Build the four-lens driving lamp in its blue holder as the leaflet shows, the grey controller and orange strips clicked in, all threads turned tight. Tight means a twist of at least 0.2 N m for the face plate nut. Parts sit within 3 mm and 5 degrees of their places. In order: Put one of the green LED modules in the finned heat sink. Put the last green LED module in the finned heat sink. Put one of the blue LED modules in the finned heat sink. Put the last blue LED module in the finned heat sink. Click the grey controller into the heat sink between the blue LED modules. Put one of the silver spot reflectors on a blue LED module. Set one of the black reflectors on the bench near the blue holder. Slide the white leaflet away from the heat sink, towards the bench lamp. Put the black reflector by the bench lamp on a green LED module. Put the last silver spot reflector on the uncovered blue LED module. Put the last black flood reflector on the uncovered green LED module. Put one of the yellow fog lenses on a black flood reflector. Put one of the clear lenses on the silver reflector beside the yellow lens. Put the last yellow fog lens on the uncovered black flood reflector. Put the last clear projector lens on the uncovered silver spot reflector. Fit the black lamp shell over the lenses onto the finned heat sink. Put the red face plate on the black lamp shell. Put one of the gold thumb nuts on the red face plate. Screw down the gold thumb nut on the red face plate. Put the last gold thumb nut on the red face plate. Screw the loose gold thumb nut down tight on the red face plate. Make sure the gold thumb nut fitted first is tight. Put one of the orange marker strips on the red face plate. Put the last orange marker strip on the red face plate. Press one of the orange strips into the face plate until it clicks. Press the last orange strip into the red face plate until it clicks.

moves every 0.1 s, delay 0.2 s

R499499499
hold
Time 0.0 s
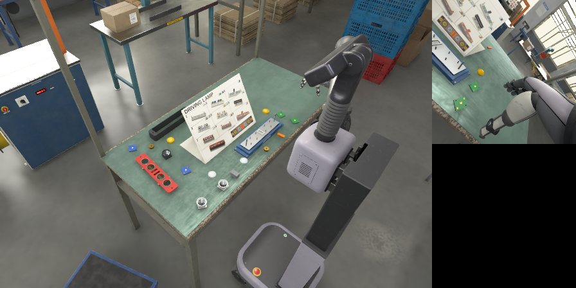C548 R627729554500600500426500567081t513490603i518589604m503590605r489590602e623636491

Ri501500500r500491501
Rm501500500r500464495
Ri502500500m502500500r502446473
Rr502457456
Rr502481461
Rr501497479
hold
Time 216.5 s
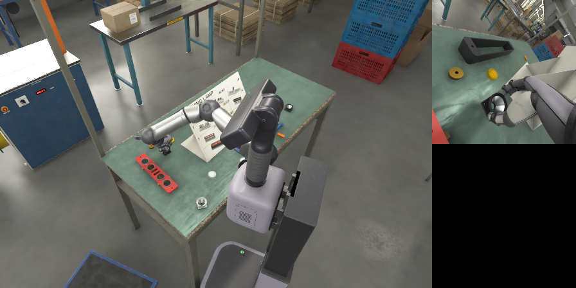C548 R440766485500600500551500586038t513512605i520562605m505564605r492535547e497692469

R504468473500487500500
R504483467500484500500e509486502
R505494463500482500500e507491502
R505498462500481500500e505493501
R505499461500481500500e503492498
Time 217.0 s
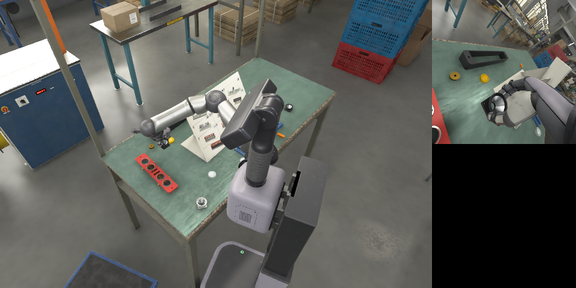C548 R441749477499600500539500592038t513512605i520562605m505564605r492536546e502681470

R504499461500481499500e501493497
R504499461500481499500
R505499462500480500500
R505499462500480500500
R505499462500481500500
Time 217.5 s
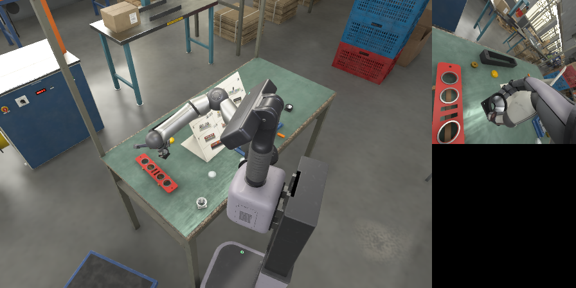C548 R443748461500600501512499599038t513512605i520562605m505564605r492536546e503678469

R505500465500483499500
R504500469500485500500e497498496
R503499477500488500500
R502499484499492500500
hold
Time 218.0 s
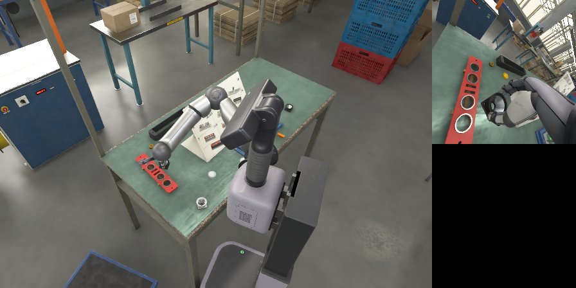C548 R445748446500600501484499599038t513512605i520562605m505564605r492536546e502675466

hold
hold
hold
hold
B497501494
B493502483
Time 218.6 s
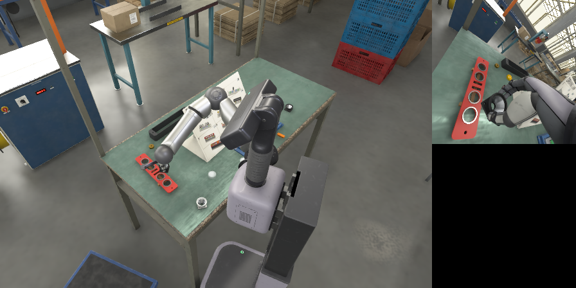C548 R445748442500600500477500597038t513512605i520562605m505564605r492536546e502675466

R502499498 B488504470
B484506458
B479508448
Rt501528493 B475510439
B472511431
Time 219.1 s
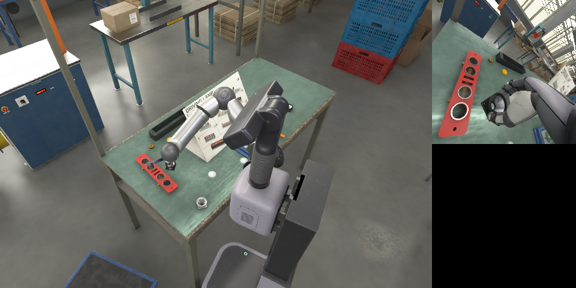C548 R454749447500600500485500599038t513512605i520562605m505564605r492536546e513675466

B470512425
B469513421
B469513420
B469513420
B470512423
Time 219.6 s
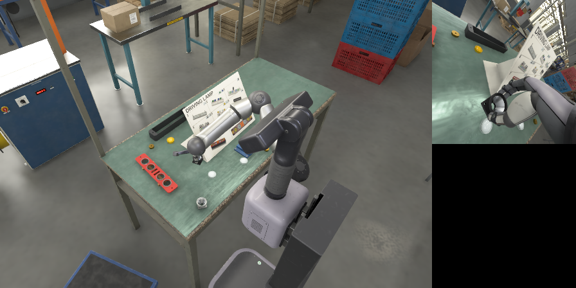C548 R485748455500600500510500599038t512512605i520562605m505564606r492536546e547675459

B471511428
B474510435
B477509443
B481507452
B486505463
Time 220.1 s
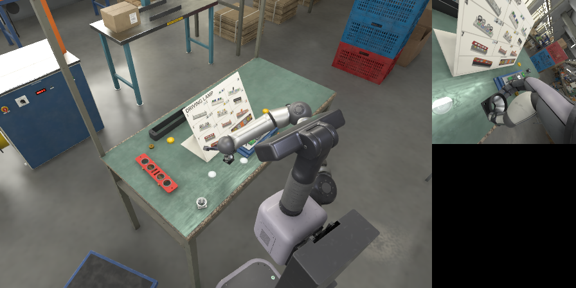C548 R520748455499600500536500593038t512512605i520562605m505564606r492536546e580675443

B491504476
B495502489
hold
hold
Rt503528492
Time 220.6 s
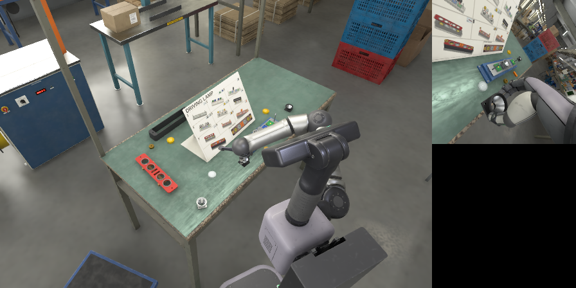C548 R535748453500600500547500588038t512512605i520562605m505564606r492536546e593675433

hold
hold
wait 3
R500499501500498500500
R501499503500496500500
R502499507500492500500
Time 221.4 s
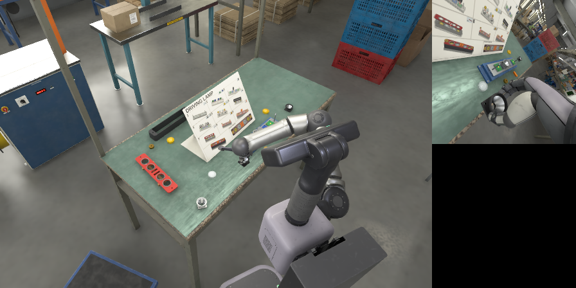C548 R534748453500600500547500588038t512513604i520562605m505564606r492536546e593675433

R503500511500489500500
R504500515500485500500
R505500518500482500500
R505499520501481500500t503528493i497485496m500485495
R505499520501480500500
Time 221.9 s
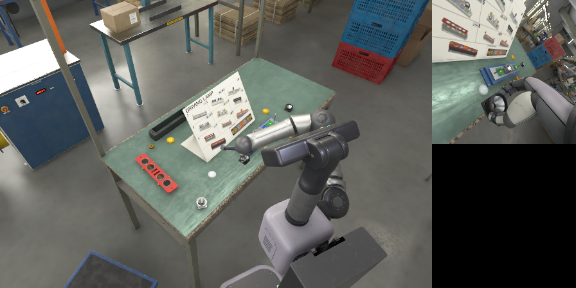C548 R535749457500600500536500593038t512513604i520562605m505564606r492536546e597675433

R505499520501481500500e524507499
R505500520500480500500
R506500520500481500500
R506500520500480500500
R505499519500480500500
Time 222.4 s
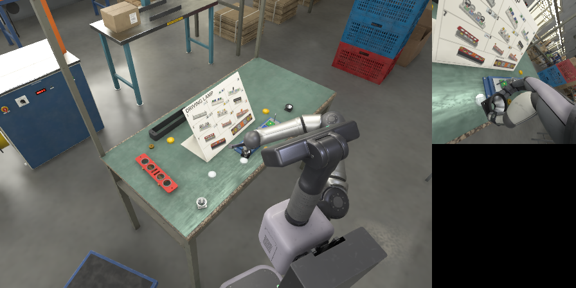C548 R538749466500600500507500600038t513512604i519562605m506563605r492536546e607677433

R505499519500480500500
R505499520500481500500
R505500520501481500500
R505500520501481500500
R505500519500480500500
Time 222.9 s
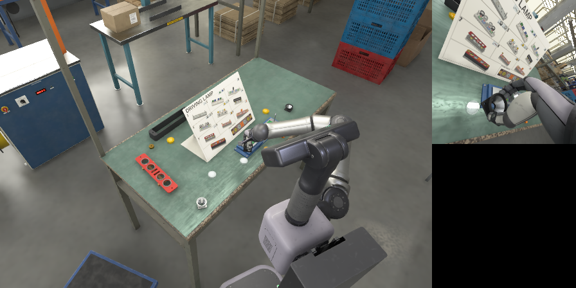C548 R540749475500600500478500597038t513512604i519562605m506563605r492536546e615680432

R505499519500480500500
R505499520500480500500
R505499520500481500500i499486497e507511501
R505499520500481500500
R505500520500480500500
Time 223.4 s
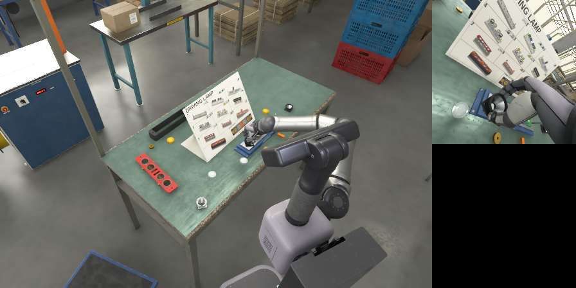C548 R543749483500600500450500587038t513512604i519562605m506563605r492536546e619682431

R505499520501480500500
R505499520501480500500
R505499520501480500500
R505500520500480500500
R505501519500480500500
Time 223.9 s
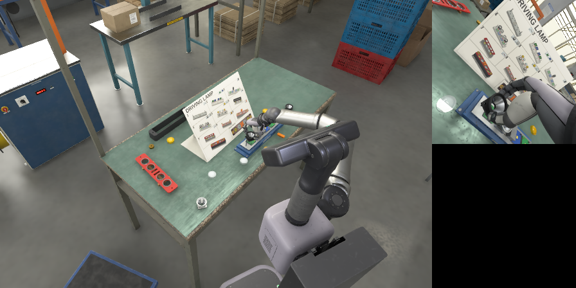C548 R545749493500600500427500569038t513512604i519562605m506563605r492536546e620688432

R505507518501481501500
R504515516501483501500
R503526511501488500500
R501532506501493500500
R500529502
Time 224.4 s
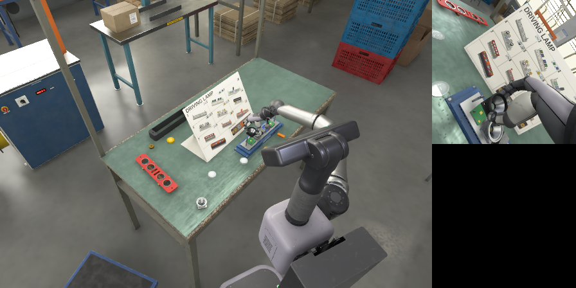C548 R548751501499600500411500546038t513512604i519562605m506563605r492536546e615696436

R500521500502499500500
R500511499
Rt501528493i499486497
hold
hold
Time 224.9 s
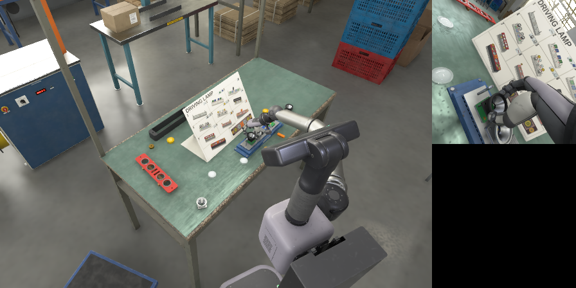C548 R548762503499600501408499540038t513512604i519562605m506563605r492536546e612702437

hold
hold
R499498498
hold
hold
hold
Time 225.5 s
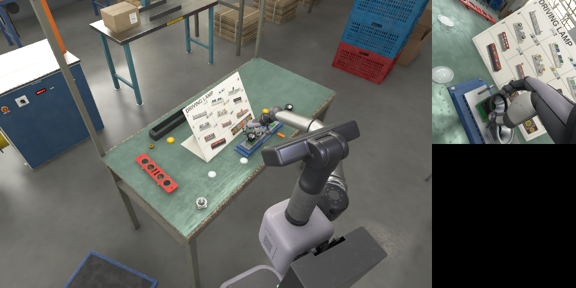C548 R548763503499600502408499540038t512512604i520562605m506564605r492536546e613702437

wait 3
R500500498499501500500
R501501498
R501502498499501500500
R501503499499501501500
R500504499
R500504499
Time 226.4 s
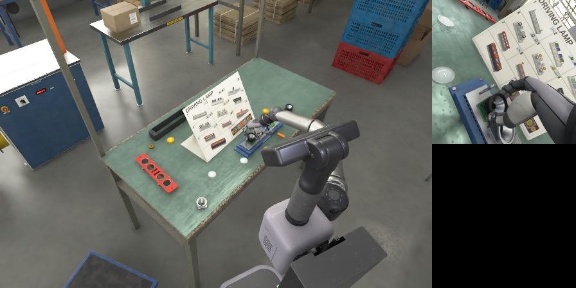C548 R548763503499600500409499541038t512512604i520562605m506564605r492536546e613702437

hold
Rt503529493
hold
hold
R499501499
R499503499
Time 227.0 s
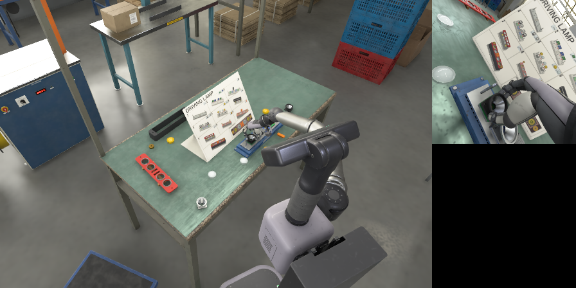C548 R548765503498600500409499541038t512512604i520562605m506564605r492536546e613703437

R499503499
hold
hold
hold
Rt502515498i499493499m499493498
Rt500499500i500499500m500499500
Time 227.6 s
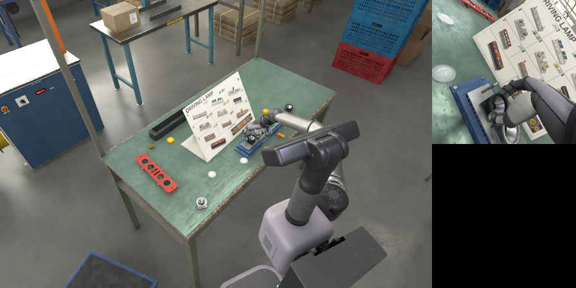C548 R548766503498600500409499541038t512512605i520562605m506564605r492536546e612703437

Rt500499500i500502500m500501500
Rt500498500i500503500m501503500
Rt500497500i500504500m500504500
Rt500494500i500507500m500508500r500499502
Ri500507500r500498505
Rt500498500r500498507
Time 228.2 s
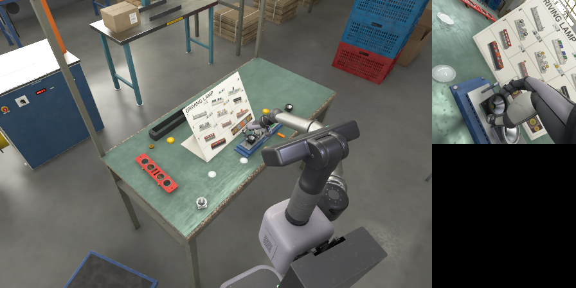C548 R548766503499600500409499541046t512508605i520566605m506567605r492536546e612703437

Ri500503500
Rr500500504
hold
hold
R500493499r500500501
R499485498500500499500
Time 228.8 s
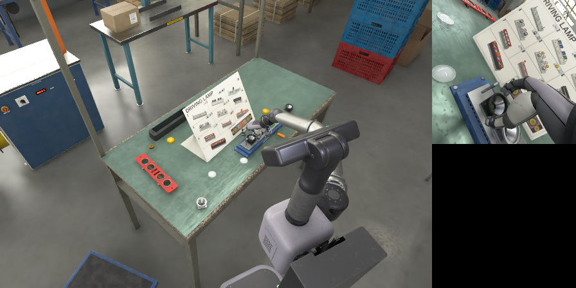C548 R548766503499600500409499541056t512505605i520573605m506573605r492534555e612703437

R497470495500501499500t500501500e505486498
R493460489500502499500t500499500i500502500m500502500e509481496
R483463475500505499500e512477494
R473474461500508499500
R465487449500510499500
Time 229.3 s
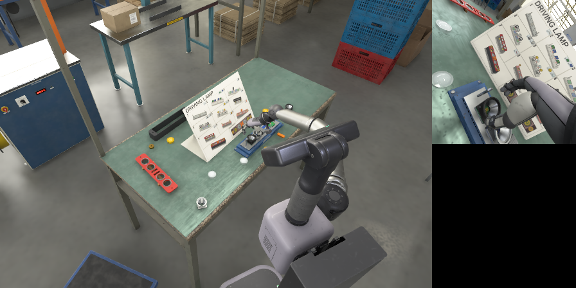C548 R547758502499600500409500542056t512505605i520574605m506574605r492534555e614699436

R462494445500511500500
R461497444500511500500e491472496
R461499444500512501500e484474498
R461499444499512501500e478476499
R461499444499513501500e473478500
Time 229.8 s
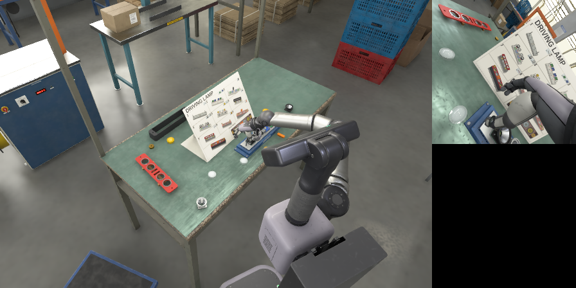C548 R534751482501600500416500554058t512504605i520575605m506575605r492534555e615687434

R461499443499514500500e467483501
R462499443500515500500
R462499444500516500500
R462499444500517500500
R462499443500519500500
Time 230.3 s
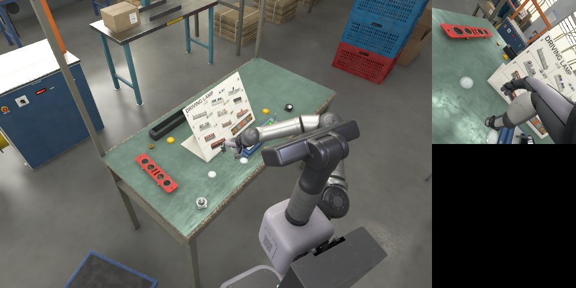C548 R517751458501600500428501569058t512504605i520575605m506575605r492534555e603678434

R462500443500520500500e441494492
R462499443500520501500
R463500443500520501500
R464502444500520500500
R466508447500519500500e438508474
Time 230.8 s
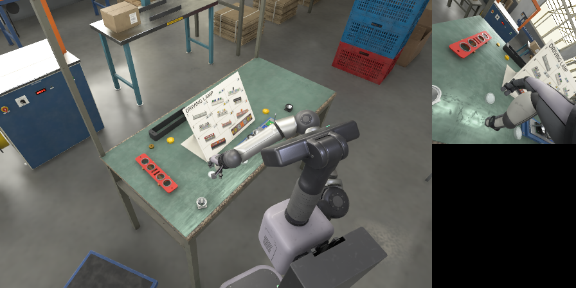C548 R501751434500600500450500586058t512504605i520575605m506575605r492534555e579674431

R474519459500514500500e450516479
R483531473500509500500e462522486
R492538487e475523493
R497540495500502500500e482523497
R500534499
